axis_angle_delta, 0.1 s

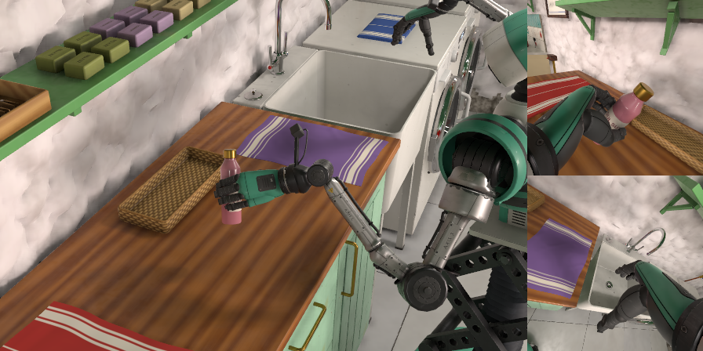R 463 -218 305, 1 0 -100, 100 0 1, 96, tips 15 -12 123, 21 106 124, 4 106 125, -13 107 122, -28 104 102. L 492 528 186, 79 -7 -61, -28 -93 -25, 40, tips 15 -20 124, 20 -74 125, 4 -76 125, -12 -74 122, -27 -72 109. Base. Camera -406 1486 1070, 54 -64 -54, -77 -64 0

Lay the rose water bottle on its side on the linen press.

right position: -0.1 0.0 0.0; rotation: 0.98 -0.22 0.00 0.1; thumb: 0.0 0.0 0.0
left position: 2.5 -5.7 1.3; rotation: 0.53 0.58 -0.62 9.7; gripper: 2.5; thumb: 0.1 -2.8 -0.8; index: 0.0 1.7 -0.4; middle: 0.0 0.9 -0.2; ring: 0.0 0.5 -0.1; little: 0.0 0.0 0.0
